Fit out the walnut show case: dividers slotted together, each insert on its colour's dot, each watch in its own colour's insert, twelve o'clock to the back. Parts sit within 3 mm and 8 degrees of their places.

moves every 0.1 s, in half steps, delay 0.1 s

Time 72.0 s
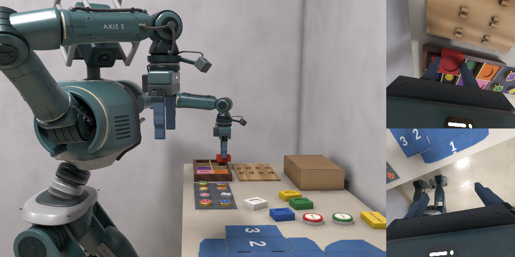C510 R485540458500600499488499401110e416492428 L531601662500600500502500400050e460540677

L475508541
L489506518
L497502506
L500500500
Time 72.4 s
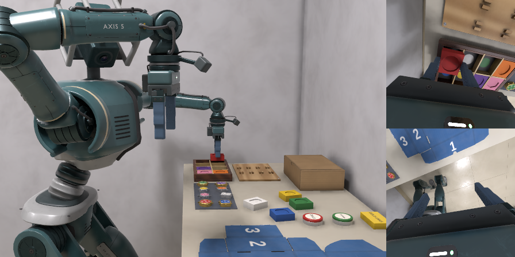C510 R485540457500600499488499401110e416492428 L527602670500600500502500400050e453540679

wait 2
L500508500
L502518500502498500500
L502524500
L500524500
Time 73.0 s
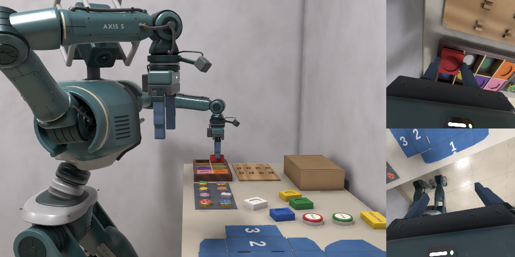C510 R485540458500600499488499401110e416492428 L527605670500600501503501400050e454540679

L500518500
L500512500
hold
L500502500
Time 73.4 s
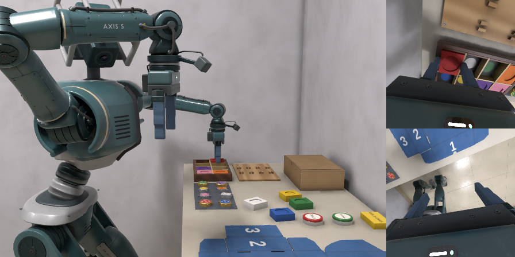C510 R485540458500600499488499401110e416492428 L527608670500600501503501400050e454540679

hold
hold
L500502500500500500510
L500502500500500500506
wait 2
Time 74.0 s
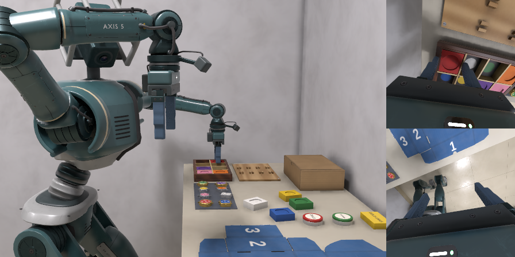C510 R485540457500600499488499401110e416492428 L527608670500600501503501400056e454540679

L503494494500500500503
L511480482500498500500
L523474457
L538484429500496500500
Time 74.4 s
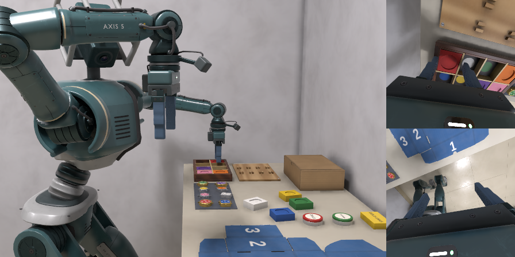C510 R485540458500600499488499401110e416492428 L528606667500600501504501400059e457540678

L549494409500494500500
L550498405500494500500
L550500403500494500500e576502470
L550500405500492500500e577498464
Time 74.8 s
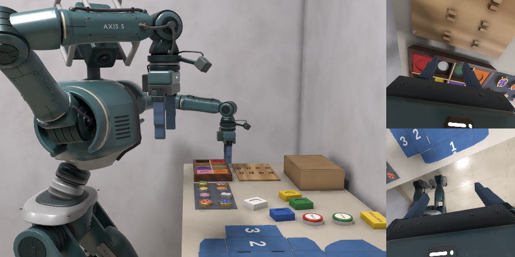C510 R485540458500600499488499401110e416492428 L539604647500600501507501400059e472542673

L552498405500494500500
L550500403500494500500
L550500403498494500500
L550500405498494500500
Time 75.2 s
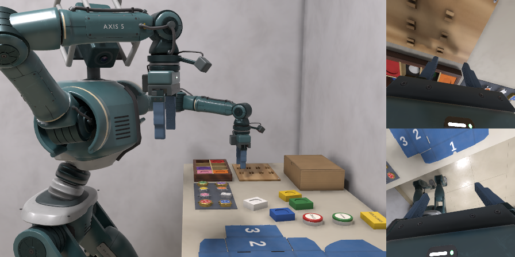C510 R485540458500600499488499401110e416492428 L550604626499600501513501401059e489543662

L552500403500494500500
L552500403500494498500e564500427
L550500405498494498500e559496424
L550498405498494500500
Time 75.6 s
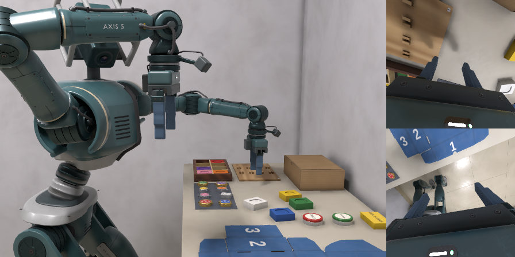C510 R485540457500600499488499401110e416492429 L562604605500600501517501401059e504543646

L550500405500494500500
L550500403500494498500
L550500405500494498500
L549500409498494500500
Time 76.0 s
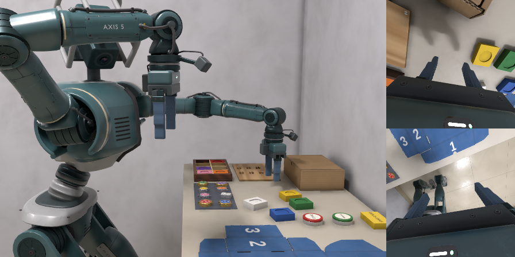C510 R485540458500600499488499401110e416493429 L573604584499600500522500402059e514544624

L543504422498496500500
L529510446500496498500
L517510470
L508506489
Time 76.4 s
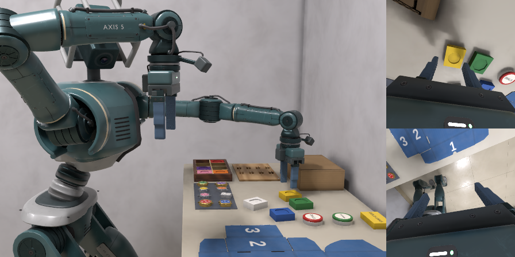C510 R485540457500600499488499401110e416493429 L581605569499600500526500403059e517546606

hold
hold
hold
hold
